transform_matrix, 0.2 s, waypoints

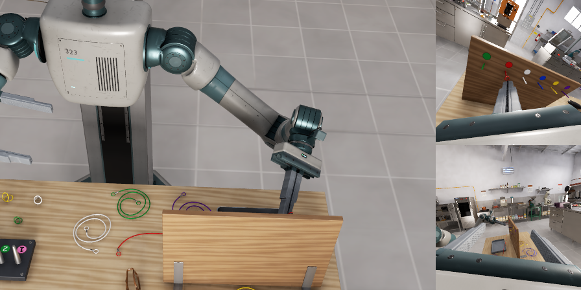R 550 -23 428, 9 99 -7, 97 -11 -24, 128. L 553 562 225, 89 -18 -41, 9 -83 55, 3. Camera 1476 387 1362, -71 0 -71, -6 100 6
right matrix: 0.242 0.966 0.094 0.550 0.047 -0.109 0.993 -0.023 0.969 -0.236 -0.071 0.428; gripper: 0.128
left matrix: 0.441 0.088 0.893 0.553 0.528 -0.830 -0.179 0.562 0.726 0.551 -0.412 0.225; gripper: 0.003

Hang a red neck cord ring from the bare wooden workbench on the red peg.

right matrix: 0.241 0.966 0.094 0.550 0.046 -0.108 0.993 -0.024 0.970 -0.235 -0.070 0.428
left matrix: 0.439 0.088 0.894 0.562 0.529 -0.830 -0.178 0.563 0.726 0.551 -0.411 0.222; gripper: 0.000
